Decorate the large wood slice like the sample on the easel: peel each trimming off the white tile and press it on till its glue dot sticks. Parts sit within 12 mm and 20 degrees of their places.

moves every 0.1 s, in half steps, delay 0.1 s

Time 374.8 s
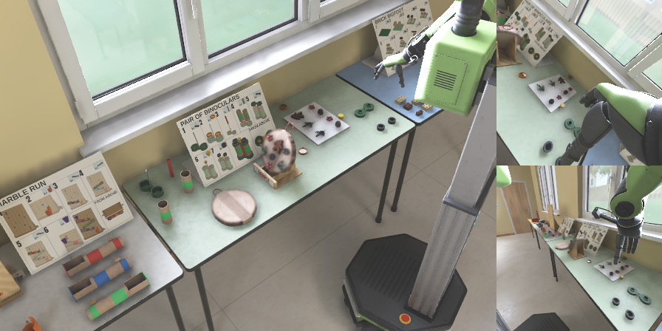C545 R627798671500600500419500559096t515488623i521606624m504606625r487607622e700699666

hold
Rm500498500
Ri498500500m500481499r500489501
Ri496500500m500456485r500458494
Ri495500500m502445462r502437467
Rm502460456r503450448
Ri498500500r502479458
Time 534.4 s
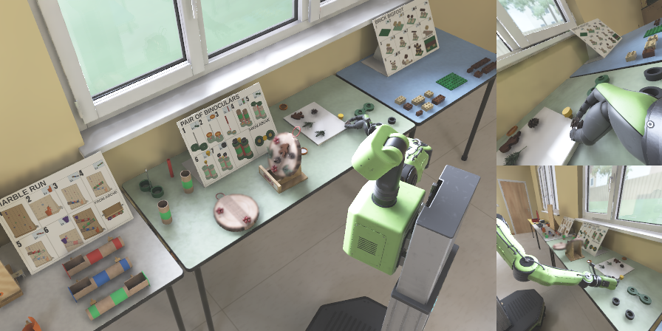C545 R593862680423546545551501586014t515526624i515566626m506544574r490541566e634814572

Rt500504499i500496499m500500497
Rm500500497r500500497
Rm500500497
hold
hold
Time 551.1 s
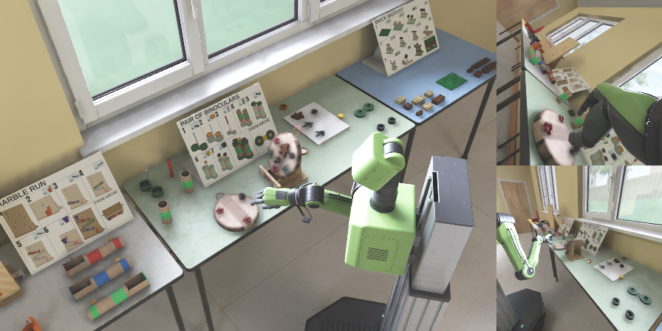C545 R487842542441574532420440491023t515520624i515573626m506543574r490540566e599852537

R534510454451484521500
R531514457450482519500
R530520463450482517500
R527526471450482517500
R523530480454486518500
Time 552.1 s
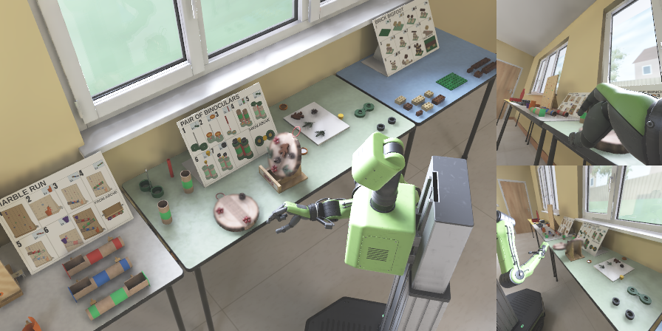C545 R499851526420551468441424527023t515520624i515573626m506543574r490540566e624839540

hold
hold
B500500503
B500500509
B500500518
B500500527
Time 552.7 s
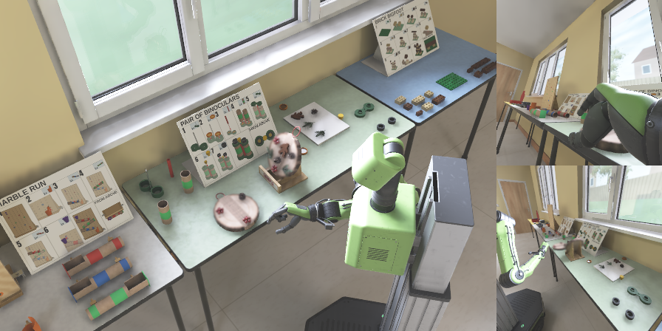C545 R499851525420549466441424528023t515520624i515573626m506543574r490540566e623839539

B500500537
B500500546
B500500554
B500500560
B500500567
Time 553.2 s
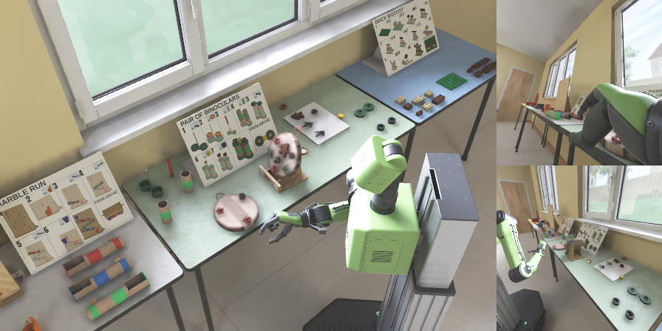C545 R491851513425549455438424519023t515520624i515573626m506543574r490540566e612839544

B500500572
B500500577
B500500580
B500500583
B500500584
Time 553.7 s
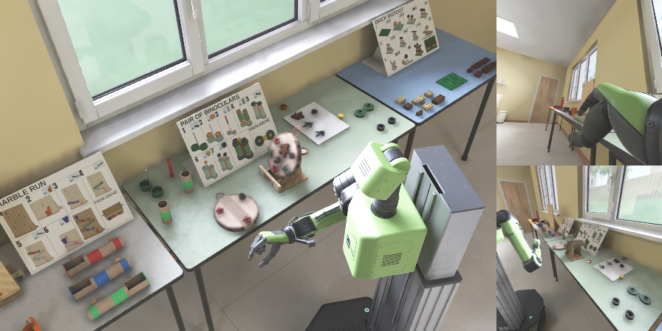C545 R481851486440549437435424502023t515520624i515573626m506543574r490540566e589839549

B500500584
R500498500 B500500583
B500500581
B500500578
R500500500 B500500573
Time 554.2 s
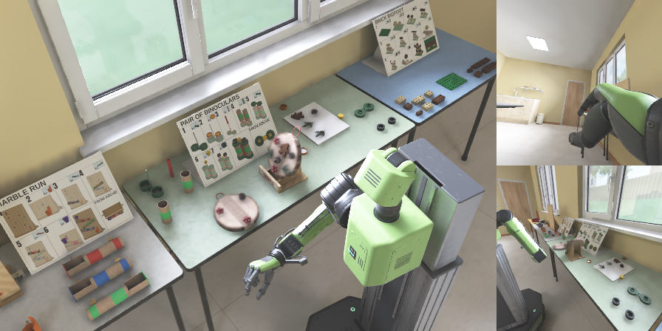C545 R479851454462549422438424482023t515520624i515573626m506543574r490540566e563839546

B500500568
B500500562
B500500555
B500500548
R500500500 B500500539
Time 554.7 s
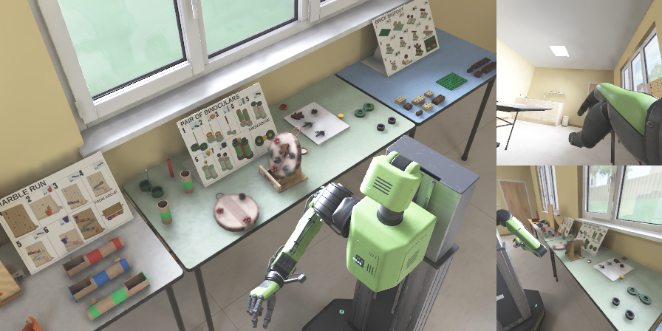C545 R484851428482549415444424468023t515520624i515573626m506543574r490540566e544839539

B500500530
B500500520
B500500511
B497500504
B489500500
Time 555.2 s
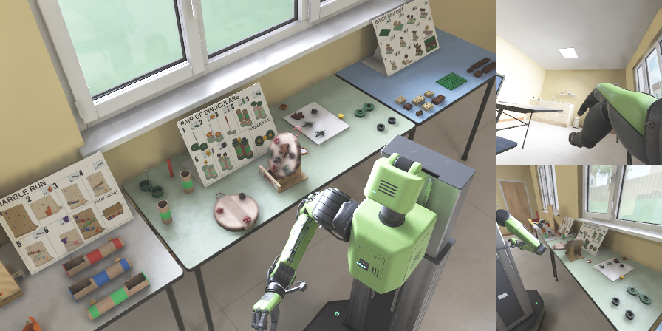C545 R488851419491549414447424462023t515520624i515573626m506543574r490540566e537839534

R502500501 B478500499
B466500499
B456500500
B447500500
B440500500
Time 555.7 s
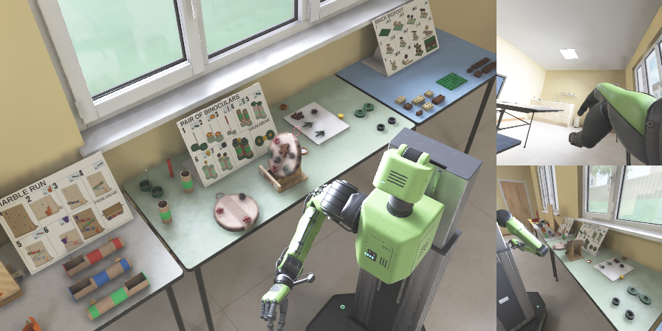C545 R497851428491549414447424462023t515520624i515573626m506543574r490540566e546839544

B435500500
B432500500
B432500500
B434500500
B439500500
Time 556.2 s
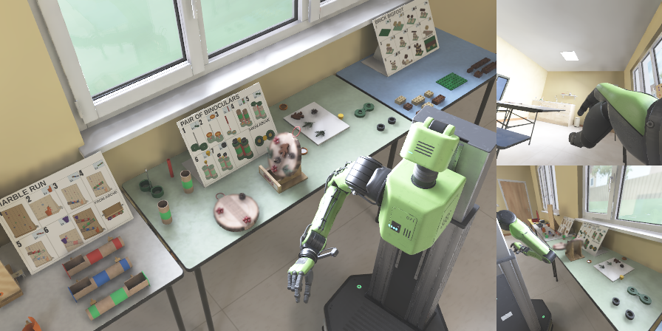C545 R520851453491549413447424462023t515520624i515573626m506543574r490540566e569839569

B445500500
B453500500
B463500500
B474500500
B486500500
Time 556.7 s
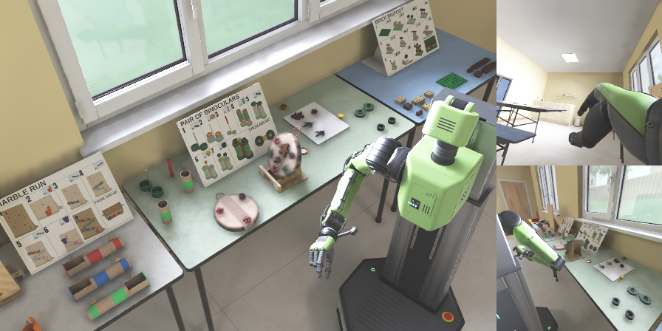C545 R539851474490549413447424463023t515520624i515573626m506543574r490540566e587839589

B495500497
B500500489
B501500477
B500500464
B500500452
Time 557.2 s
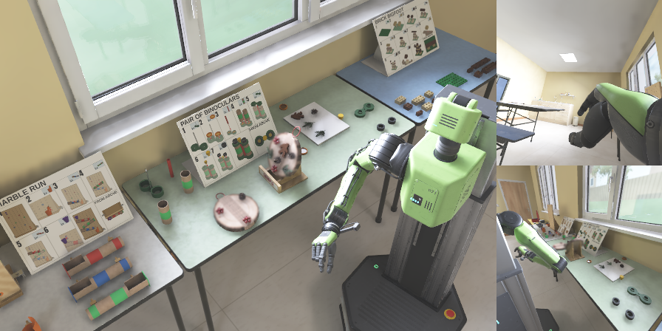C545 R540851479488549414446424464023t515520624i515573626m506543574r490540566e592839593

B500500442
B500500434
R500502500 B500500428
R500502500500502500500 B500500423
B500500421
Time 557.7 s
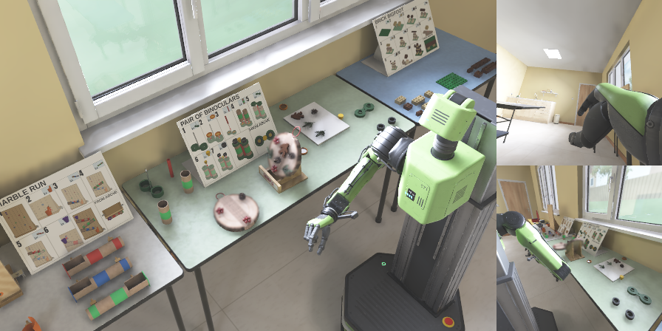C545 R533851501470549418439424476023t515520624i515573626m506543574r490540566e608839601

B500500421
B500500423
B500500426
B500500432
B500500440
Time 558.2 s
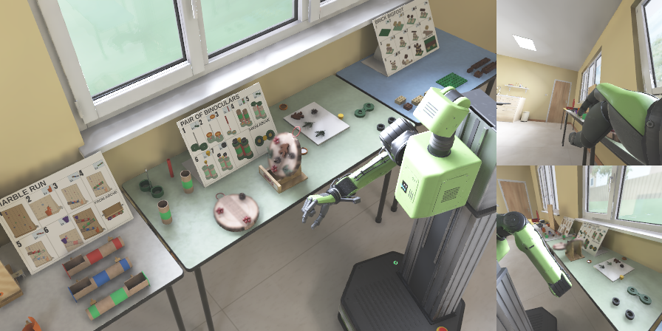C545 R532851531447549431435424495023t515520624i515573626m506543574r490540566e633839606

B500500449
R500498500 B500500460
B500500472
B500500484
hold
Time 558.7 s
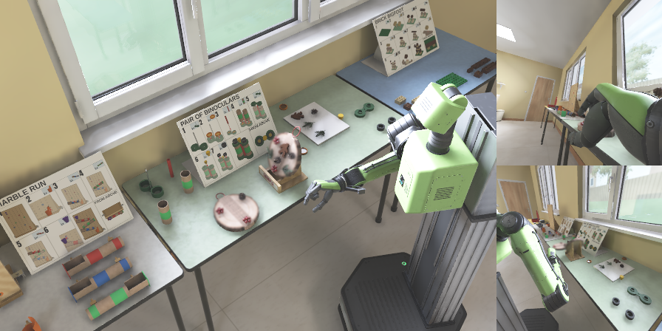C545 R535851550436549441435424506023t515520624i515573626m506543574r490540566e647839605

hold
hold
R500498500 B500500500
R500490500e500490500
R500476500e500476500
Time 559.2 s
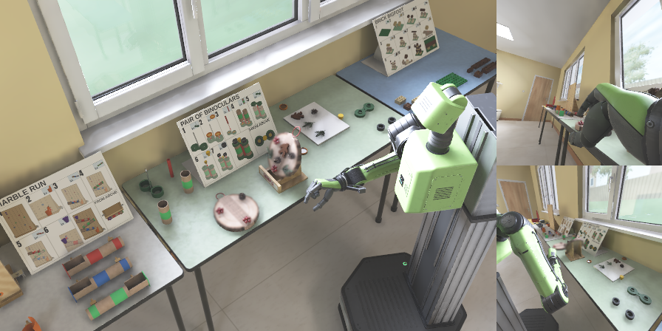C545 R535851551436549442435424507023t515520624i515573626m506543574r490540566e648839605

R500464500e500462500
R500454500e499456502
R500446500e497452505
R502444501e497452505
R501450503e499454502
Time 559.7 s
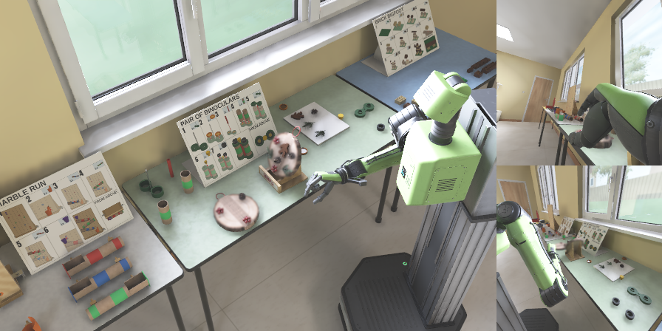C545 R535839550436549441435424507023t515520624i515573626m506543574r490540566e648829605

R501452503e500454500
R501452503e500456500
R501450503e500454500
R501450503e500454500
R501450503e500454500
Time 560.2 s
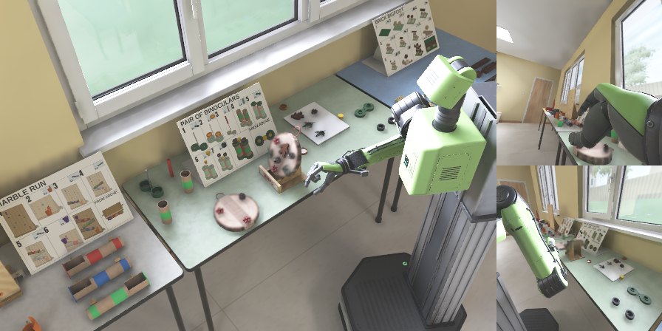C545 R535826550436549441435424507023t515520624i515573626m506543574r490540566e648817606

R501454503e500454500
R501452503e500454500
R501454503e500454500
R501458503e501456498
R501468503e504458495
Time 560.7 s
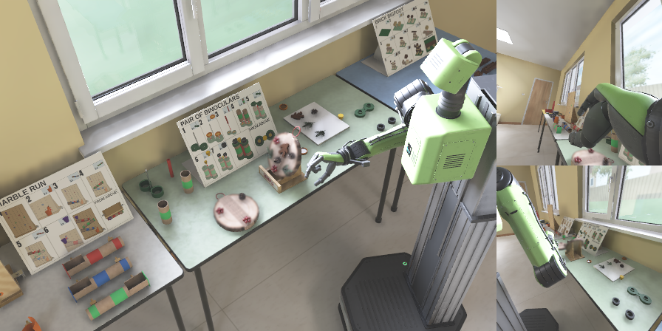C545 R535814550436549441435424507023t515520624i515573626m506543574r490540566e648804606

R502480501e503472497
hold
R500498500
hold
hold
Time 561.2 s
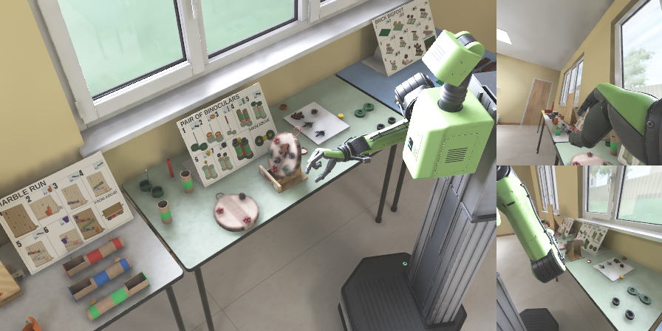C545 R535811551436549442435424507023t515520624i515573626m506543574r490540566e648799605

R513516506501496494500
R526538516502492486500
R542558528501488478500
R554570536499486473500
R565578545495486467500
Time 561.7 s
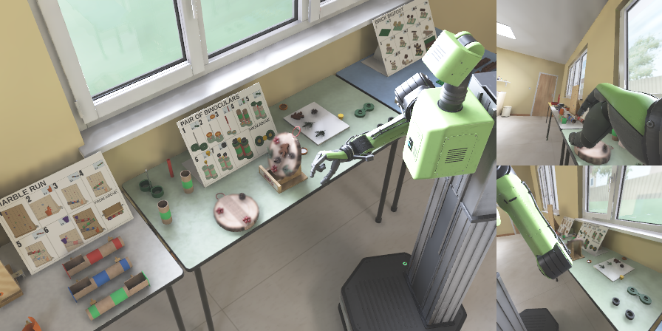C545 R542820555446557438427432502023t515520624i515573626m506543574r490540566e649793611

R572582558492486465500
R576578570488486464500
R572572582485488462500
R561562597483492461500
R548550610483494461500
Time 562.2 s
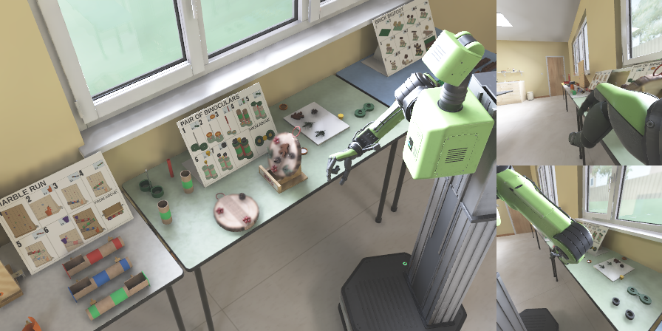C545 R562841572474563427409459498023t515520624i515573626m506543574r490540566e649777626

R525534622485498462500
R505522628489502462500
R483512631494508464500
R471504630498516466500
R463500628499522469500
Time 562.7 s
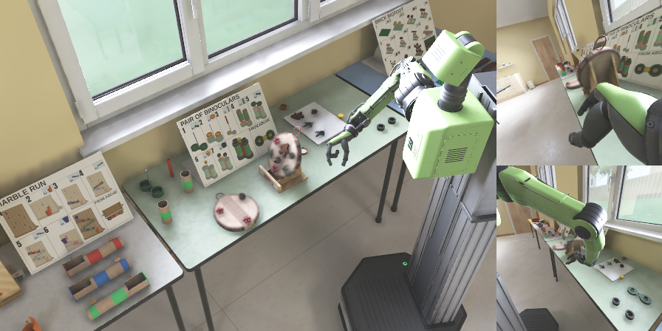C545 R566847605493560420400492502023t515520624i515573626m506543574r490540566e636765637

R462498626503528470500
R461498627504534471500
R464498626508540473500
R465498627511544476500
R469496624512548479500
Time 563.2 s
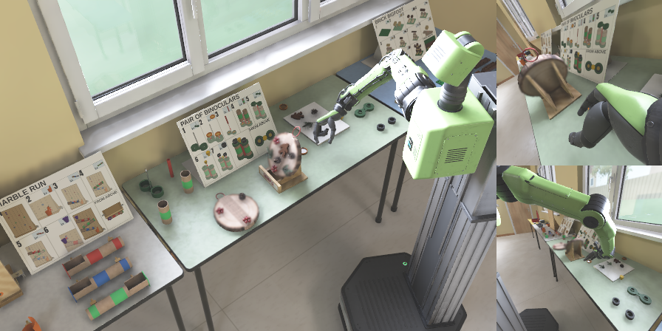C545 R556847639487564424407518531023t515520624i515573626m506543574r490540566e625759642

R473494624514552480500
R480494625516554481500
R488496620516554483500
R496500613517556486500
R507502604518556489500
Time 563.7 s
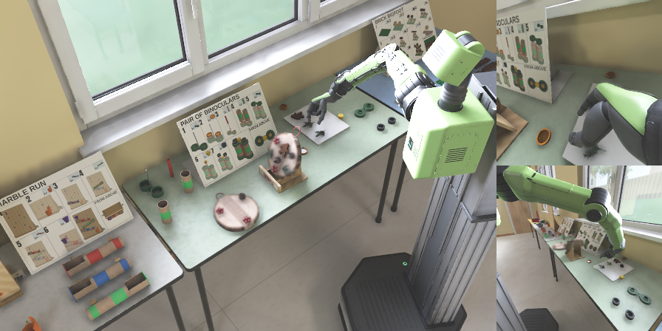C545 R551846672468576444435526571023t515520624i515573626m506543574r490540566e619754644

R515502595519556491500
R527506585520556494500
R535508576520556496500
R537508563519552498500
R536508550518544499500
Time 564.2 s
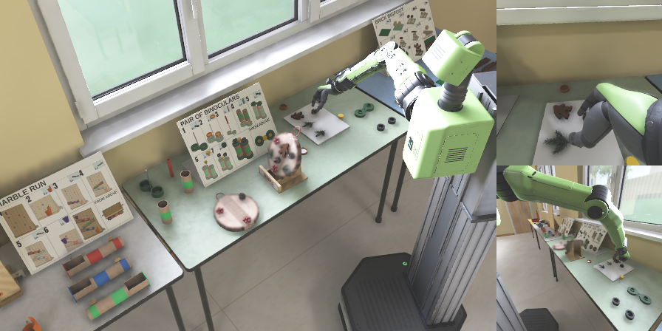C545 R556847697453585477480515597023t515520624i515573626m506543574r490540566e618752644

R532504535514534502500
R526502521510524502500
R515500511506514501500
hold
R500502500
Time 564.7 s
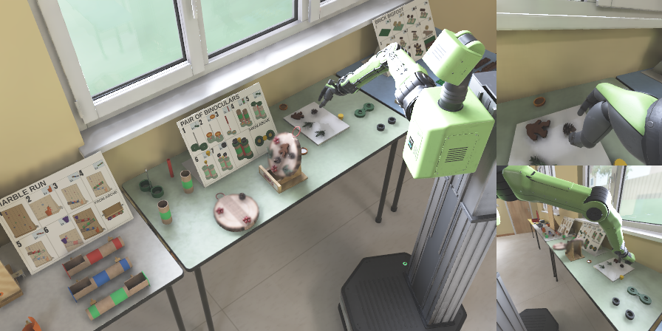C545 R562847705449586497502505600023t515520624i515573626m506543574r490540566e620753644

hold
hold
R492504503504496502500
R484514506507494503500
R478526505511492505500
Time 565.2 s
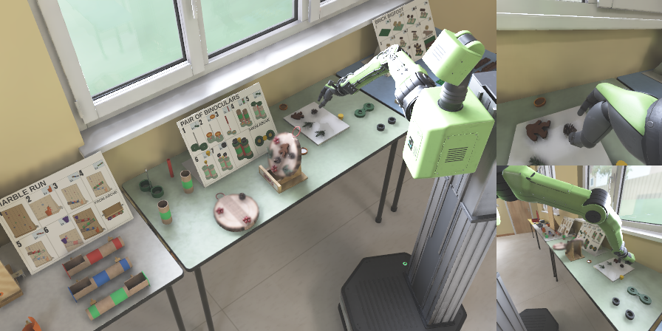C545 R561848705448585498501503600023t515520624i515573626m506543574r490540566e621755643

R475532506511490505500
R477538507511490505500
R482540505510492502500
R488536503508494502500
R493530501506494501500
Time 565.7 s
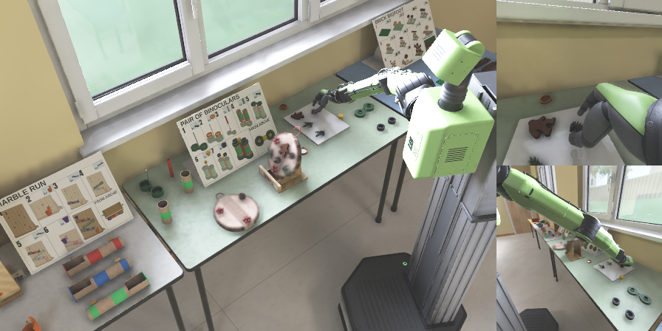C545 R556858706445584501493494600023t515520624i515573626m506543574r490540566e620774636

R497522501
R498514499502498501500
hold
R500502500
hold
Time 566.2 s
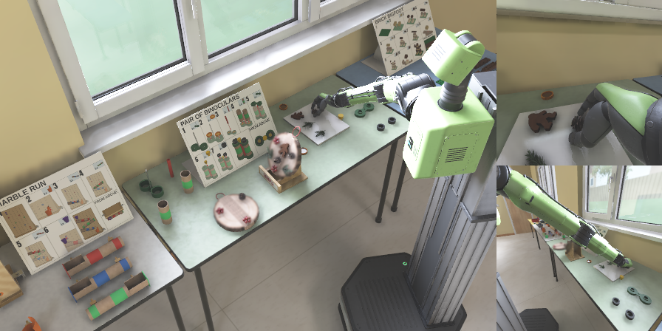C545 R555862706445583502490492599023t515520624i515573626m506543574r490540566e615781631

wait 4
R502498501
hold
hold
hold
Rt500505500i500494500
hold
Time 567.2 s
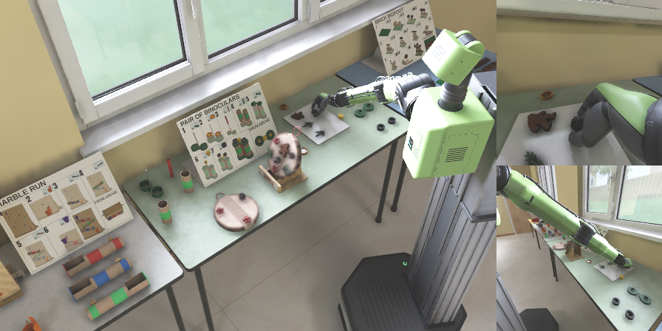C545 R555862707445583502490492599023t515520624i515573626m506543574r490540566e615781631

Rt500505500i500494500
Rt500504500i500494500
Rt500504500i500494500
Rt500504500i500494500
Rt500502500i500496499
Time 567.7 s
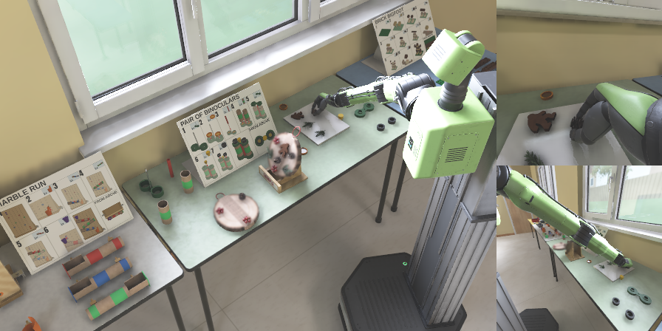C545 R555862707445583502490492599013t515527625i515565626m506543574r490540566e615781631

Rt500504499i500495498m500500497r500500498
Rr500500497
Rm500500497
Rm500500497r500501498
hold
hold
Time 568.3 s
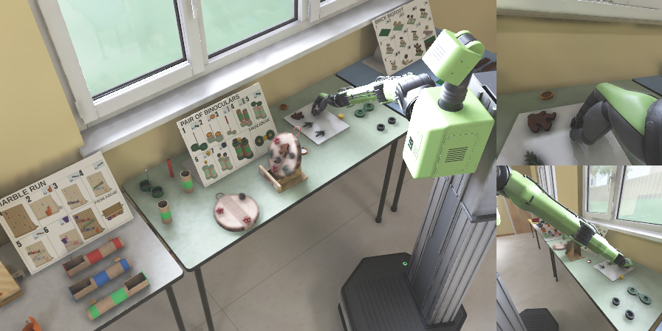C545 R555862707445583502490492599013t515526625i515564625m506544570r490541562e615781631

hold
Rm500500499r500500499
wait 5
R500496500t500506499i501495499m500500499r500500499
R498492499t500507498i501494498m500500498r500501498
R496488500503496495500t500508498i501493498m500500498
R494482499507494490500m500500498
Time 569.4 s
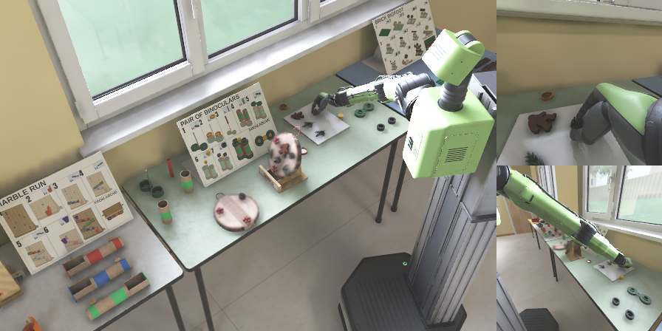C545 R555861707445583502490492599012t515527624i515564625m506544567r490542560e616780632

R490472498513490482500
R488462492518488475500
R487456481522486466500
R486454469527484462500
R485460451529482461500
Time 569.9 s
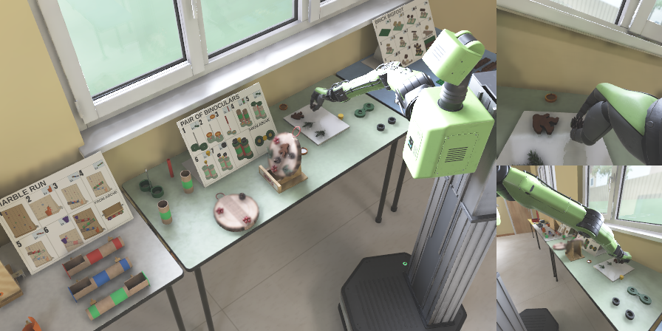C545 R553852705464593511477480595012t514527624i515564625m506544566r490542559e620770638

R488468435527480460500
R493476415527478460500
R499482398525474461500e470438517
R505488384522472462500e465448513
R513494376517472464500e477468507
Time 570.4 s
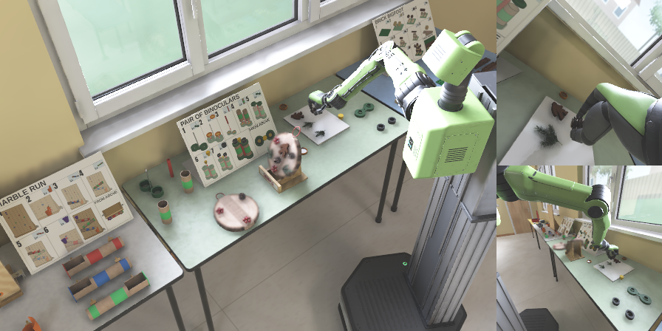C545 R552845685494595531449470581012t514527624i515564625m506544566r490542559e616751644

R520498375511472467500
R527500376504472469500
R530502377498472471500
R534504379496472472500
R538502381492472474500
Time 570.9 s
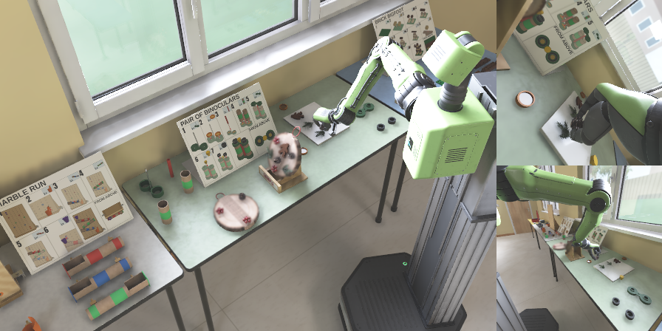C545 R558843652512592538424484563012t514527624i515564625m506544566r490542559e613747645

R538502379487470476500
R538502379484468477500
R537500378483466479500
R534498379482464483500
R528496378482462487500t502507499i501493499r500500499
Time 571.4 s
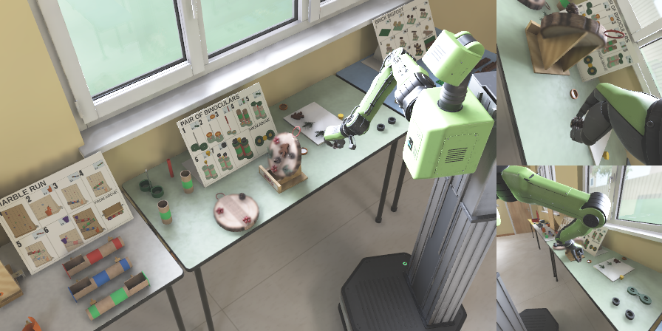C545 R567843624520592533409505541012t514527624i515564625m506544566r490542559e626758642

R513494381482458492500
R496492384483456499500
R474492393486458507500
R455492402491460514500
R434490410496460518500
